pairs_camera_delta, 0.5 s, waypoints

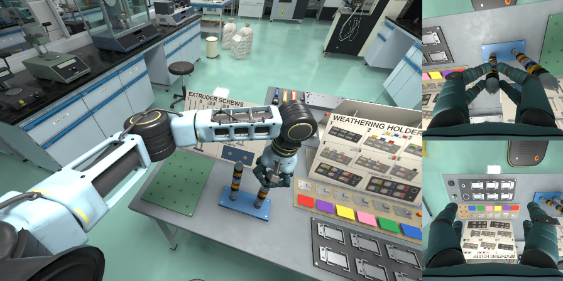R 502 124 233, 0 70 72, -95 -23 22, 112, tips 19 -66 131, 19 66 131, -19 66 131, -19 -66 131. L 175 115 515, 0 70 71, -90 -31 31, 6, tips 19 13 128, 19 -8 126, -19 -18 131, -19 19 131. Base. Head 19 46. Camera 687, 0 -70 -72

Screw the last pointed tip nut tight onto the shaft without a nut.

R: position x=+0 y=+0 z=+0 | L: position x=+0 y=-2 z=+1 rotation rx=+0.4 ry=-0.1 rz=+0.1 grip=-6 thumb thumb_x=+0 thumb_y=-15 thumb_z=-7 index index_x=+0 index_y=+21 index_z=-12 middle middle_x=+0 middle_y=+34 middle_z=-19 ring ring_x=+0 ring_y=-33 ring_z=-19 | base forward=+0 left=+0 turn_left=+0.0
